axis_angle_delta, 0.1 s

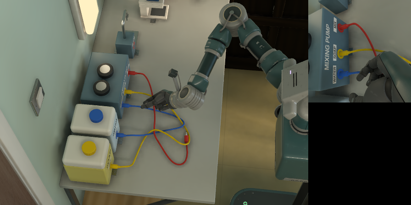R 571 -195 113, 88 27 -40, -4 -78 -62, 14, tips 15 26 124, 15 68 125, 6 43 74, -10 40 66, -21 39 59. Base. Camera 332 796 1736, 11 -52 -85, -99 -13 -4

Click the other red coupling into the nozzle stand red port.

position: -2.5 1.9 -0.1; rotation: -0.41 0.25 -0.88 11.2; gripper: 1.4; thumb: 0.0 0.0 0.0; index: 0.0 0.0 0.0; middle: 0.0 0.0 0.0; little: 0.0 0.0 0.0
